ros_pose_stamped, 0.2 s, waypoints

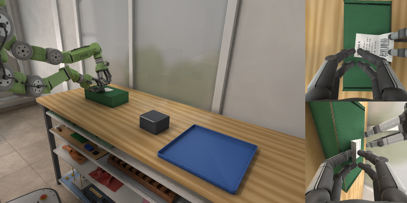R 596 160 117, 83 22 -51, 50 13 86, 9, tips 19 -14 147, 18 11 146, -18 12 147, -18 -5 147. L 679 221 118, 10 -36 -93, -97 -26 -1, 3, tips 19 9 147, 18 -9 147, -18 -10 147, -18 10 147. Base. Camera 96 -1063 508, 58 73 -36, 79 -61 3
right_pose: {position: {x: 0.5957, y: 0.1599, z: 0.1174}, orientation: {x: 0.531, y: 0.689, z: 0.392, w: 0.301}}
right_gripper: {position: 0.0091}
right_thumb: {thumb_x: 0.0188, thumb_y: -0.0144, thumb_z: 0.1465}
right_index: {index_x: 0.0184, index_y: 0.0108, index_z: 0.1464}
right_middle: {middle_x: -0.0184, middle_y: 0.0115, middle_z: 0.1469}
right_ring: {ring_x: -0.0184, ring_y: -0.0053, ring_z: 0.1468}
left_pose: {position: {x: 0.6794, y: 0.2210, z: 0.1177}, orientation: {x: 0.778, y: -0.598, z: 0.154, w: 0.115}}
left_gripper: {position: 0.0025}
left_thumb: {thumb_x: 0.0188, thumb_y: 0.0090, thumb_z: 0.1470}
left_index: {index_x: 0.0184, index_y: -0.0095, index_z: 0.1467}
left_middle: {middle_x: -0.0184, middle_y: -0.0100, middle_z: 0.1465}
left_ring: {ring_x: -0.0184, ring_y: 0.0095, ring_z: 0.1467}
base: {forward: 0.0000, left: 0.0000, turn_left: 0.000}

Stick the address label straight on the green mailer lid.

right_pose: {position: {x: 0.5956, y: 0.1593, z: 0.1175}, orientation: {x: 0.535, y: 0.692, z: 0.385, w: 0.295}}
right_gripper: {position: 0.0004}
right_thumb: {thumb_x: 0.0188, thumb_y: -0.0062, thumb_z: 0.1465}
right_index: {index_x: 0.0184, index_y: 0.0044, index_z: 0.1465}
right_middle: {middle_x: -0.0184, middle_y: 0.0110, middle_z: 0.1469}
right_ring: {ring_x: -0.0184, ring_y: -0.0043, ring_z: 0.1464}
left_pose: {position: {x: 0.6452, y: 0.2553, z: 0.1097}, orientation: {x: 0.778, y: -0.598, z: 0.151, w: 0.119}}
left_gripper: {position: 0.0023}
left_thumb: {thumb_x: 0.0188, thumb_y: 0.0092, thumb_z: 0.1470}
left_index: {index_x: 0.0184, index_y: -0.0092, index_z: 0.1469}
left_middle: {middle_x: -0.0184, middle_y: -0.0101, middle_z: 0.1466}
left_ring: {ring_x: -0.0184, ring_y: 0.0096, ring_z: 0.1469}
base: {forward: -0.0001, left: 0.0000, turn_left: -0.001}
